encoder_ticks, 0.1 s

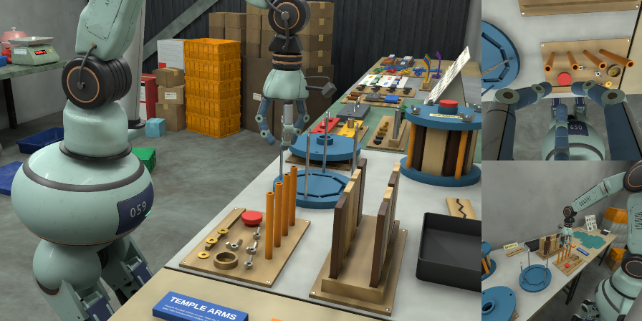R joints -6 10 113 -2 51 130, 404 38 213, -2 -1 -100, -54 -84 2, 32, tips 0 -24 146, 21 12 147, -21 12 147. Torso joints 271. Base. Camera 698 -905 516, -36 87 -33, 92 38 0
1983,2158,3331,2027,2624,3524,32,0,-24,146,21,12,147,-21,12,147,271,0,0,2048

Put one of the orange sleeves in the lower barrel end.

1960,2204,3300,2030,2605,3477,32,0,-24,146,20,12,146,-20,12,146,271,0,0,2048
